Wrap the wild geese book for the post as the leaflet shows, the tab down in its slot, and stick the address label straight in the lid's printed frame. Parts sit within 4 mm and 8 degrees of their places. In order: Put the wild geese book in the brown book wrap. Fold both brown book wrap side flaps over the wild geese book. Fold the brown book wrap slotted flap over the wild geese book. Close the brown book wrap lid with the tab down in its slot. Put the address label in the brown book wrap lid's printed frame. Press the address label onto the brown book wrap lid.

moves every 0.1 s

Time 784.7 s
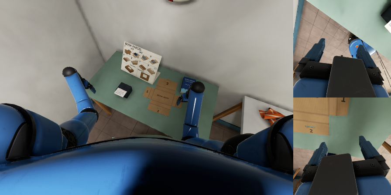C562 R573684333500600500600500496094e558651258 L381685360500600500600500496094e422637292

hold
B502500496
B506499486
B513499473
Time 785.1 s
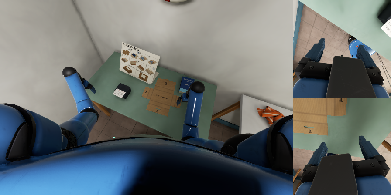C562 R574684333500600500600500496094e558651259 L382684361500600500600500496094e422637292

B519498460
B524497449
B527496441
B530495435
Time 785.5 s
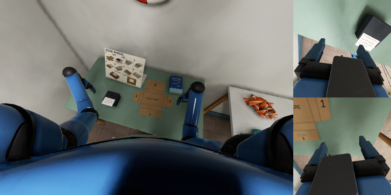C562 R574684333500600500600500496094e557651258 L381685360500600500600500496094e421637288

B531495431
B532495429
B531495432
B529496437
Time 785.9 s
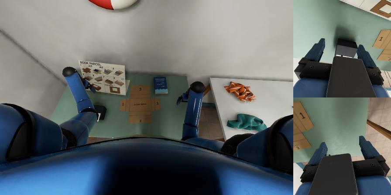C562 R573684333500600500600500496094e557651258 L381685360500600500600500496094e420637289

B525497445
B520497454
B515498466
B510499479
